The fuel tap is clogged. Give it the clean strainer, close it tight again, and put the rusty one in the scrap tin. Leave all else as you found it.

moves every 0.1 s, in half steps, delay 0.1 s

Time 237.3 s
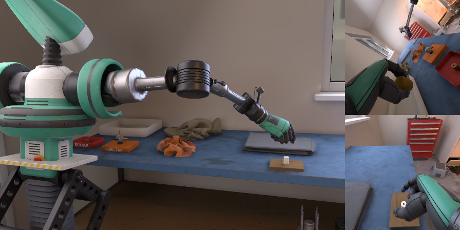C510 R605583549536582544578499438029t515516625i515577626m507543574r490540566l479539559e516518482 L387565688553585498428546553028t515473624i523432625m506429625r490457556l478459551e330534625

hold
R499500501
hold
hold
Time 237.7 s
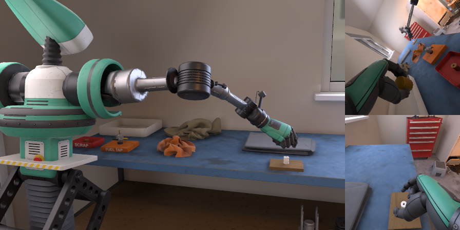C510 R606587548536582545578500437029t515516625i515577626m507543574r490540566l479539559e516519483 L387565688553585498428546553028t515473624i523432625m506429625r490457556l478459551e330534625

hold
R498508496t500505500i500495500
R498520490
R497532486t500505500
R497542486t500505499i500495499
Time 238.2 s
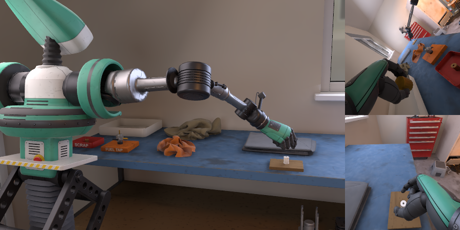C510 R606589548536582544578500437024t515519625i515573626m507543574r490540566l479539559e516519483 L387565688553585498428546553028t515473624i523432625m506429625r490457556l478459551e330534625

R498542490t500502500i500499500
R500538494
R501528499t500499500
R500518500
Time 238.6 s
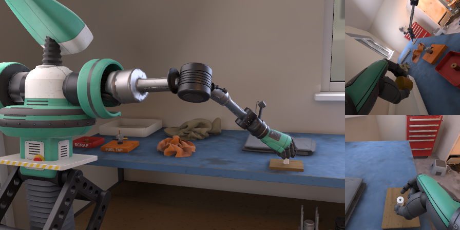C510 R606597546536582545578500437019t515523624i515571626m507543574r490540566l479539559e517520485 L387565688553585498428546553028t515473624i523432625m506429625r490457556l478459551e330534625

R500508500
hold
hold
hold
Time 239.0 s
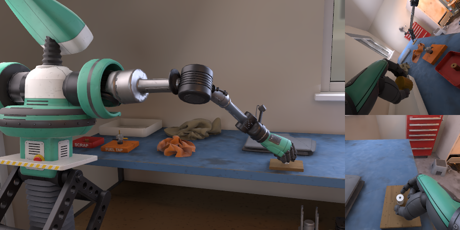C510 R606600546536582544578500437020t515522624i515571626m507543574r490540566l479539559e518521486 L387565688553585498428546553028t515473624i523432625m506429625r490457556l478459551e330534625

Rt500505500i500494500
hold
Ri500494499
Rt500504500i500494499
Ri500495500
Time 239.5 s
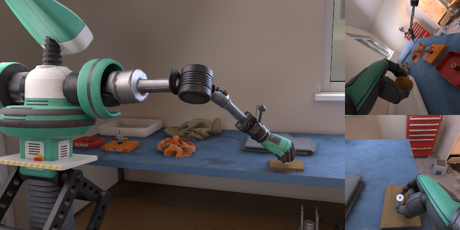C510 R606600546536582544578500437012t515527624i515565625m507543574r490540566l479539559e518521486 L387565688553585498428546553028t515473624i523432625m506429625r490457556l478459551e330534625

Rt500503500
Rt500504500i501496500
Rt500504500i500499500
Rt500504500
